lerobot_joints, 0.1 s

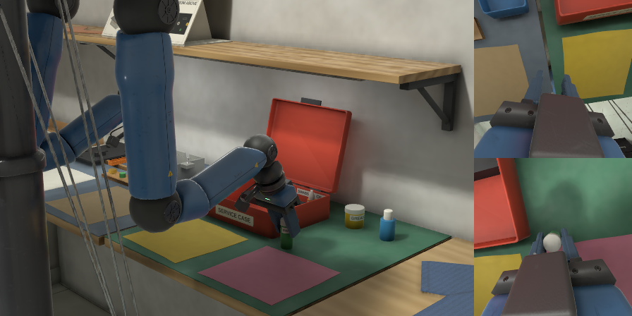R joints -15 -5 110 -3 -80 7, 484 -121 829, 41 6 -91, 14 -99 0, 32. L joints 5 -22 140 4 -104 -15, 328 222 899, 24 -5 -97, -20 -98 0, 40. Torso joints 688. Base. Camera -530 -1349 1425, 56 79 -26, 82 -58 0
{"right_j1.pos": -14.7, "right_j2.pos": -4.9, "right_j3.pos": 109.6, "right_j4.pos": -2.9, "right_j5.pos": -80.1, "right_j6.pos": 6.8, "right_grip.pos": 34, "left_j1.pos": 4.8, "left_j2.pos": -22.1, "left_j3.pos": 139.7, "left_j4.pos": 3.9, "left_j5.pos": -104.2, "left_j6.pos": -15.0, "left_grip.pos": 42, "t1.pos": 687.8, "forward.pos": 0.0, "left.pos": 0.0, "turn_left.pos": 0.0}

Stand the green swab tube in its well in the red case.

{"right_j1.pos": -14.8, "right_j2.pos": -5.2, "right_j3.pos": 109.7, "right_j4.pos": -3.0, "right_j5.pos": -79.4, "right_j6.pos": 6.8, "right_grip.pos": 28, "left_j1.pos": 4.8, "left_j2.pos": -22.1, "left_j3.pos": 139.8, "left_j4.pos": 3.9, "left_j5.pos": -104.2, "left_j6.pos": -15.0, "left_grip.pos": 42, "t1.pos": 687.8, "forward.pos": 0.2, "left.pos": 0.1, "turn_left.pos": 0.0}
